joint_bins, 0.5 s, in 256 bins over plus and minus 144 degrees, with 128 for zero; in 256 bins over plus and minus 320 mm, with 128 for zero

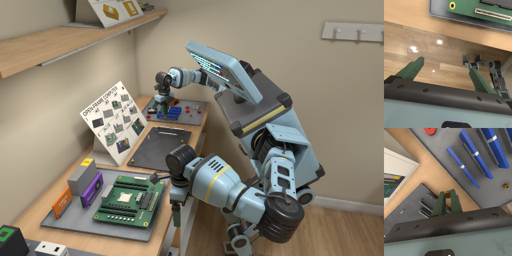R joints 129 75 -87 111 -85 98 -97, 454 -413 82, 0 -1 -100, -73 -68 0, 13. L joints 136 73 -90 118 -80 100 -153, 431 363 106, -1 0 -100, -34 -94 0, 110. Torso joints 318. Base. Camera 492 1002 786, -12 -86 -50, -99 13 2

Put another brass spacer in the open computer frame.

127 109 128 119 128 127 125 1 128 128 128 128 128 128 128 255 128 128 128 128
